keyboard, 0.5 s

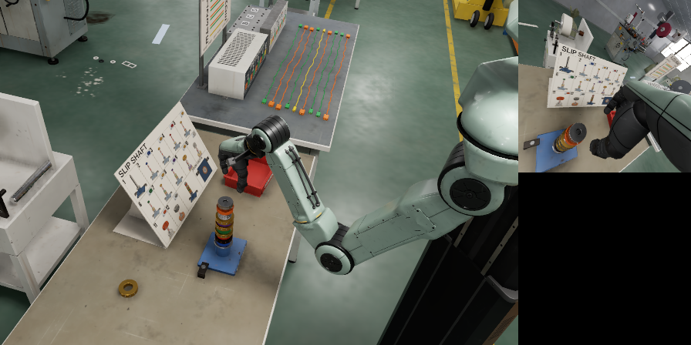R -2 863 949, 0 100 0, -53 0 85, 42, tips 20 14 148, 20 97 150, 8 53 90, -13 48 80. Base. Camera 1967, 5 66 75, 100 -8 0

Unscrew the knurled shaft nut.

> a8 f11 s14 e15 z8 thumb 0 -5 0 index 0 5 0
